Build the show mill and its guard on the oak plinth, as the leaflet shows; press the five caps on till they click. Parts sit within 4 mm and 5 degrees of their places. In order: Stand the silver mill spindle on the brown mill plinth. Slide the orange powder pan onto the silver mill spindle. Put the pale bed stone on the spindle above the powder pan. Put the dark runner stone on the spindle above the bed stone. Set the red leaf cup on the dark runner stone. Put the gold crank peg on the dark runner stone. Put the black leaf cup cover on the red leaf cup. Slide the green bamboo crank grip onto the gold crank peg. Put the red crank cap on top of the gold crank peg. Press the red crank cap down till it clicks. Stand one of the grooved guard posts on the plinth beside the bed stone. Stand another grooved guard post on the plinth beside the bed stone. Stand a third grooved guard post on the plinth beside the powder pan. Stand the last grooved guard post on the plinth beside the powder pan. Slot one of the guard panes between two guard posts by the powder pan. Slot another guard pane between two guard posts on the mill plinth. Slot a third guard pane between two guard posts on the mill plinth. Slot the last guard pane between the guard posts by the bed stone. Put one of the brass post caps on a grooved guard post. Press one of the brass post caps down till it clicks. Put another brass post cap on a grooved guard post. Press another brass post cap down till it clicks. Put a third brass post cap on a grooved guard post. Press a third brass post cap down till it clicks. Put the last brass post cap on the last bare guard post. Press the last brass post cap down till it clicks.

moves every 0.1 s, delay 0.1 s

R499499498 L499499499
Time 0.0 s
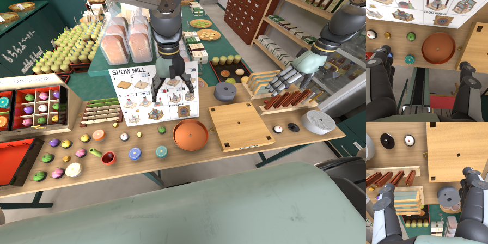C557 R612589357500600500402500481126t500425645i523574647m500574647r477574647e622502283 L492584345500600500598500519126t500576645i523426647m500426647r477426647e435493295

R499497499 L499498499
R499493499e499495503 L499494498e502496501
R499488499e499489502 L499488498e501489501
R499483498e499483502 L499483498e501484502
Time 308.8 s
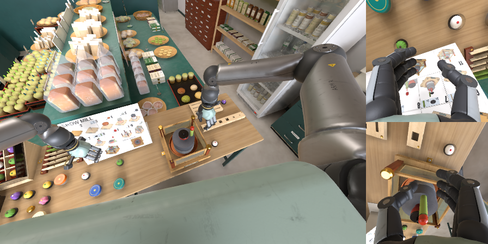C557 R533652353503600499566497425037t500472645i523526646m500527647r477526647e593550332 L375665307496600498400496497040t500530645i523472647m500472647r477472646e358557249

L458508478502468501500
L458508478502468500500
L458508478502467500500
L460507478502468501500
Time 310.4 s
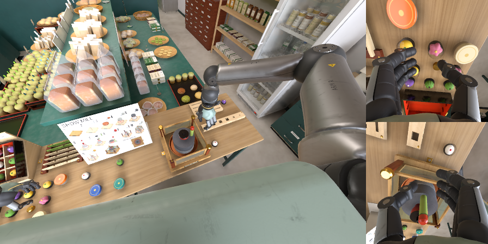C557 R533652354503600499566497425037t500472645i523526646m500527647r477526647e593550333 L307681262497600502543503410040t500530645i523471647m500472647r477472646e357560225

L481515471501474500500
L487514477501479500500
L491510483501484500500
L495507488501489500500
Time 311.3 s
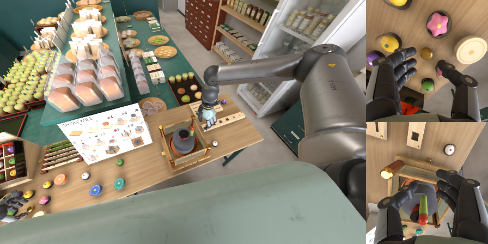C557 R533652354503600499566497425037t500472645i523526646m500527647r477526647e593550333 L298690248497600503578504437040t500530645i523471647m500472647r477472646e358567228

hold
L502498500
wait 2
L500506500
L499513501
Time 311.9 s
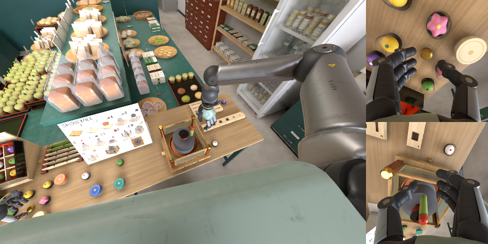C557 R533652354503600499566497425037t500472645i523526646m500527647r477526647e593550333 L298690248497600503578504437040t500530645i523471647m500472647r477472646e358567228

L500515501
L501514500t500498500i500502500m500502500r500502500
L502513500i500501500m500501500r500501500
L502510499t500495499i500502500m500503500r500502500
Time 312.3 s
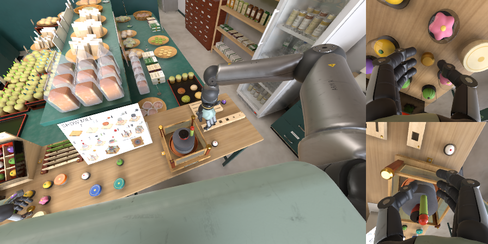C557 R533652354504600499566497425037t500472645i523526646m500527647r477526647e594550332 L298697249497600502578504437039t500529645i523472647m500472647r477472646e359574232

L501504499t500498500i500502500r500502500
L501501499t500498500i500501500r500501500
Lt500495499i500503499m500503499r500503499
Lt500493498i500504499m500504499r500504499
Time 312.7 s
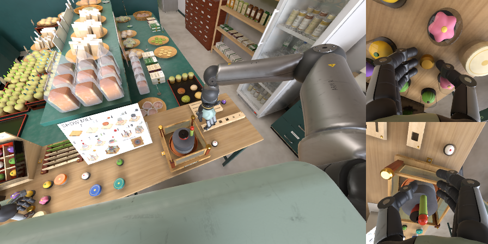C557 R533652354503600499566497425037t500472645i523526646m500527647r477526647e593550333 L297699249497600502578504438034t500527645i523474646m500475647r477474646e360577234

Lt500499500i500501500m500502500r500501500
Lt500497501i500503501m500504501r500503501
Li500506501r500503501
Li500504500m500504500r500504500
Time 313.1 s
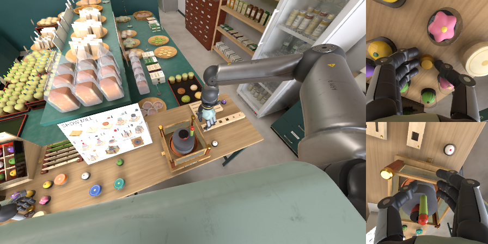C557 R533652354503600499566497425037t500472645i523526646m500527647r477526647e593550333 L297699249497600502578504438028t500524644i523476646m500478647r477477646e360577234

Lt500496501i500505500m500501500r500505500
Lt500501500i500505500r500505500
Lr500505500
L501501500501500501500t500497499i500500499m500504499r500500499
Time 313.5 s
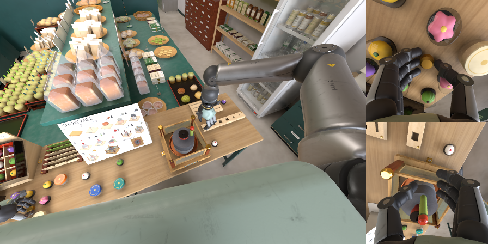C557 R532652354503600499566497425037t500472645i523526646m500527647r477526647e593550333 L297699249497600502578503438027t500523645i523482647m500478647r477482647e360577234

Lt500493498i500500499m500505498r500500499
Lt500492498i500500499m500506498r500500499
Lt500492498
hold
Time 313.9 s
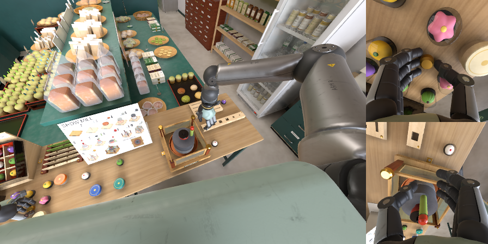C557 R533652354503600499566497425037t500472645i523526646m500527647r477526647e593550333 L297699249497600503578504438025t500522644i523483646m500479647r477483646e360577234

hold
L502487503500502500500i500501500
L505474508500504500500
L512466517500510501500m500507498r500501500
L521465528500518500500
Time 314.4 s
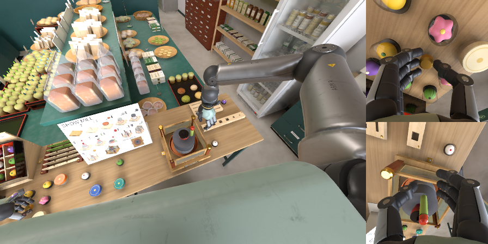C557 R533652354504600499566497425037t500472645i523526646m500527647r477526647e594550332 L299694250497600503576504435024t500520644i523484646m500478647r477483646e359571231

L528469534499522500500
L532475537499524500500
L535480537499525500500
L539483536499526499500
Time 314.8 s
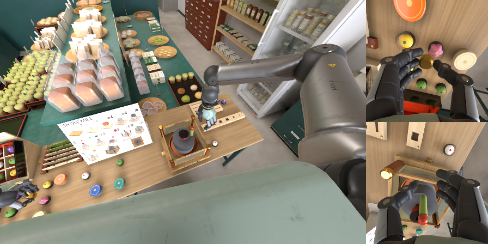C557 R533652354503600499566497425037t500472645i523526646m500527647r477526647e593550333 L309681265497600502553504415024t500520644i523484646m500478647r477484645e356560226

L542486531499525499500
L547488529499525500500
L549490524499525500500
L551492521499524499500
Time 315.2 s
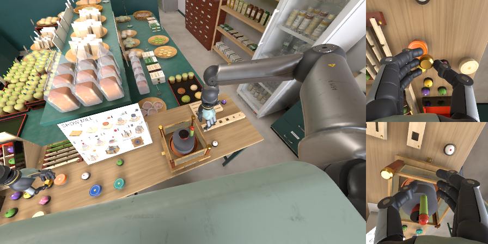C557 R533652354504600499566497425037t500472645i523526646m500527647r477526647e594550332 L327675279498600502516502401024t500520644i523484646m500478647r477484645e357558225

L553494519500524499500
L552495515500523499500
L554495513499523499500
L555495511499523499500e499501515
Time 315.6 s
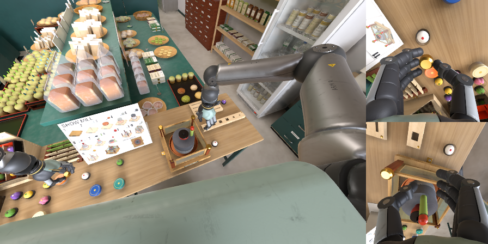C557 R533652354503600499566497425037t500472645i523526646m500527647r477526647e593550332 L349673288499600501479501402024t500520644i523484646m500478647r477484645e356558226

L555495509499523499500
L554493508500522500500
L556493506500522499500
L555492506500523499500
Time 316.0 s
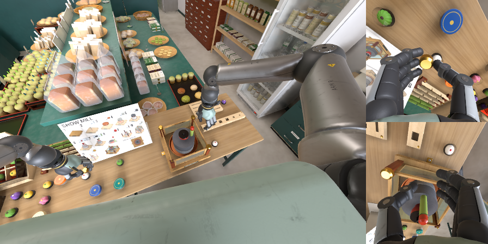C557 R533652354503600499566497425037t500472645i523526646m500527647r477526647e593550332 L373671292499600500447500415024t500520644i523484646m500478647r477484645e356559232

L555491505499523499500
L555490504499523499500e504504533
L554490503500523499500
L554489503500523499500
